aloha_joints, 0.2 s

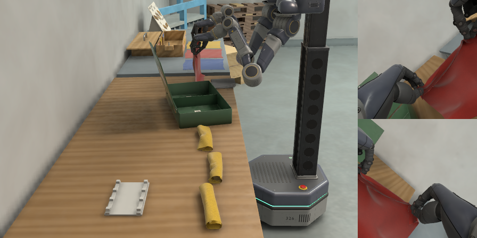R joints -15 36 3 119 -3 -95 0, 524 -100 1061, 37 7 -93, 91 17 38, 0, tips 16 42 124, 23 47 125, 7 51 126, -10 43 56, -22 42 51. L joints 34 49 -59 119 18 -85 35, 524 97 1033, 37 -7 -93, -91 18 -38, 0, tips 19 -44 123, 26 -55 126, 8 -50 123, -10 -43 56, -22 -42 51. Torso joints 564. Base. Camera 478 2236 1542, 6 -92 -38, -100 -5 -4
[0.598, 0.853, -1.036, 2.070, 0.306, -1.481, 0.618, 0.00, 0.019, -0.044, 0.123, 0.026, -0.055, 0.126, 0.008, -0.050, 0.123, -0.010, -0.043, 0.056, -0.022, -0.042, 0.051, -0.267, 0.634, 0.047, 2.068, -0.050, -1.665, -0.008, 0.00, 0.016, 0.042, 0.124, 0.023, 0.047, 0.125, 0.007, 0.051, 0.126, -0.010, 0.043, 0.056, -0.022, 0.042, 0.051, 0.564, 0.000, 0.000, 0.000]

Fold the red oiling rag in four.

[0.574, 0.875, -1.016, 1.993, 0.348, -1.474, 0.602, 0.00, 0.019, -0.072, 0.108, 0.020, -0.037, 0.118, 0.005, -0.039, 0.116, -0.011, -0.042, 0.056, -0.021, -0.041, 0.052, -0.258, 0.664, 0.054, 1.991, -0.039, -1.669, -0.013, 0.00, 0.020, 0.074, 0.107, 0.018, 0.032, 0.117, 0.004, 0.034, 0.115, -0.010, 0.043, 0.055, -0.022, 0.042, 0.051, 0.564, 0.000, 0.000, 0.000]
